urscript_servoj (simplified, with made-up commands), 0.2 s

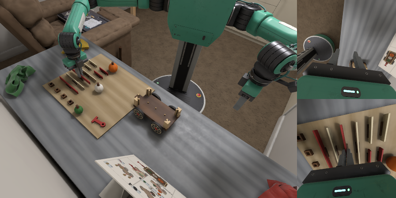R joints 83 71 -89 92 -92 83 -49, 573 -508 41, 0 1 -100, -94 35 0, 4. L joints 96 46 -79 93 95 -104 -63, 620 264 230, 1 -2 -100, 93 -37 1, 46. Torso joints 553. Camera 1125 46 724, -61 -17 -78, -34 94 6
right: servoj([1.4406, 1.2423, -1.5580, 1.6054, -1.6119, 1.4503, -0.8479])
right: rq_move(246)
left: servoj([1.6669, 0.7980, -1.3776, 1.6255, 1.6600, -1.8065, -1.1020])
left: rq_move(149)
set_torso([0.553])

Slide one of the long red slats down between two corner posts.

right: servoj([1.4986, 1.2474, -1.5169, 1.6170, -1.5889, 1.5466, -0.8438])
right: rq_move(255)
